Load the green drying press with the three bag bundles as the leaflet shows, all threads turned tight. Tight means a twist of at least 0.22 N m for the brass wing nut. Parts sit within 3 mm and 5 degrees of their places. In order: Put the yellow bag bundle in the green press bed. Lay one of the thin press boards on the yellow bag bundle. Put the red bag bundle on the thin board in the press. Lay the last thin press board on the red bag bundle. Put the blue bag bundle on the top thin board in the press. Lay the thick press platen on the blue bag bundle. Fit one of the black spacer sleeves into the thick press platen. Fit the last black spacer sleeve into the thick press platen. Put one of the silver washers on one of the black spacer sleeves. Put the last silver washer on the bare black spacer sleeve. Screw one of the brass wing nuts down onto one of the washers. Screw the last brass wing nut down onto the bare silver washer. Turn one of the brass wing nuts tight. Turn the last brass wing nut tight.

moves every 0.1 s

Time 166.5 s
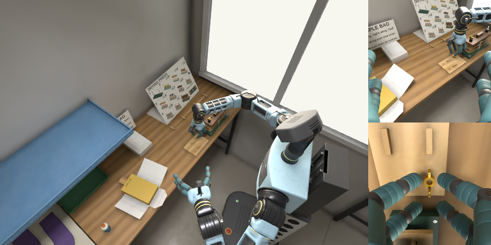C552 R515793465500600500420500560016t519484631i519516631m481516631r481483631e589735484 L504705350476532592597501524112t519566631i519434631m481434631r481566631e541754270

R501500500
hold
R501500500
R501504500
R501508500
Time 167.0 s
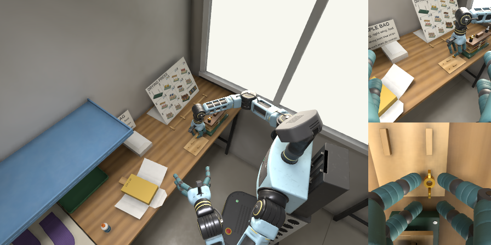C552 R515794465500600500420500560016t519484631i519516631m481516631r481483631e589735484 L504706350476532592597501524112t519566631i519434631m481434631r481566631e541754270

R501512499
R501514499t500505500i500496500m500495500r500504500
R501513500
R501510500t500505500i500495500m500495500r500504500
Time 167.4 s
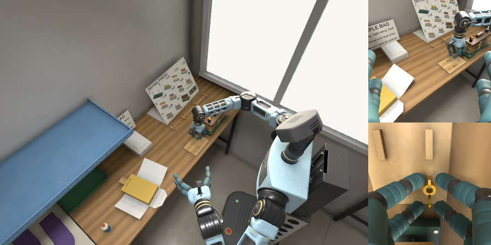C552 R514798465500600500420500560009t519488631i519513631m481512631r481486631e589737484 L503706350476532592597501524112t519566631i519434631m481434631r481566631e541754270

R501505500499499500500t500505500i500495500m500495500r500504500
Rt500505500i500495500m500495500r500504500
R501500500t500505500i500495500m500495500r500504500
R501500500500500500500t500505500i500495500m500495500r500504500
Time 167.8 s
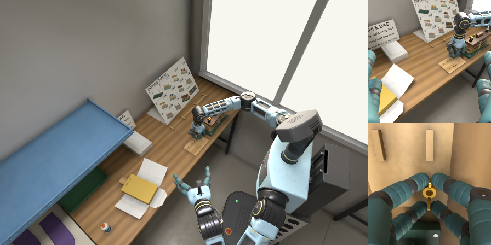C552 R514799465500600499420501560001t519492632i519509631m481508631r481490631e589737483 L504706350476532592597501524112t519566631i519434631m481434631r481566631e541754270

Rt500500499i500501500m500499500r500502500
Rt500505497i500492496m500493496r500507497
Rt500510494i500485492m500486492r500514493
Rt500514493i500480489m500481489r500519490
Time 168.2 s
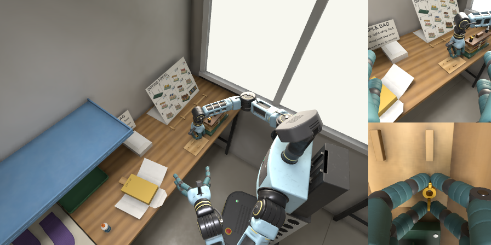C552 R514799465500600499420501560000t519493630i519508631m481506631r481491631e589737483 L503706350476532592597501524112t519566631i519434631m481434631r481566631e541754270

Rt500513494i500481490r500518491
hold
R501495500
R501489500
R501477500501504502500
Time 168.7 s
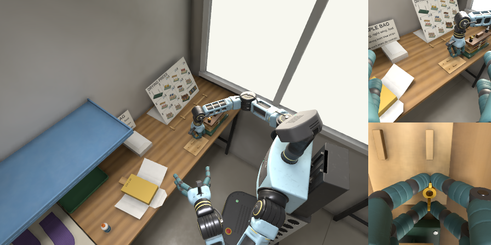C552 R514797465500600499420500560000t519494630i519508630m481506630r481492630e589737484 L503706350476532592597501524112t519566631i519434631m481434631r481566631e541754270

R501463500502509506500
R502451500503517511500
R504443501503523516500
R507442503502528519500
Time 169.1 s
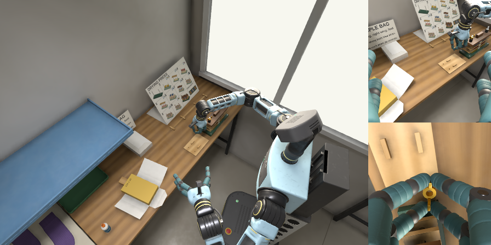C552 R515781465487599504435488575000t519494630i519508630m481506630r481492630e593732487 L503706350477532592597501524112t519566631i519434631m481434631r481566631e541754270

R510444507501531520500e530481516
R515450514500532518500
R521457521498533515500
R527466528496534511500
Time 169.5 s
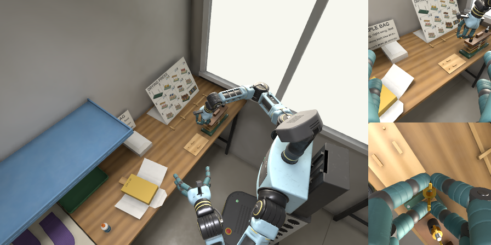C552 R519764470469594513471478593000t519494630i519508630m481506630r481492630e604726492 L504706350477532592597501524112t519566631i519434631m481434631r481566631e541754270

R532475533494536507500
R534484536493536505500
R536491537492536503500
R536496538492536502500
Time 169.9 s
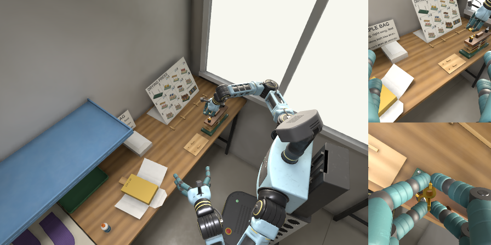C552 R531758482470594518513486598000t519494630i519508630m481506630r481492630e617724495 L504706350477532592597501524112t519566631i519434631m481434631r481566631e541754270

R537498539491535499500
R536498539490535496500
R536498540488534493500
R537498542486533490500
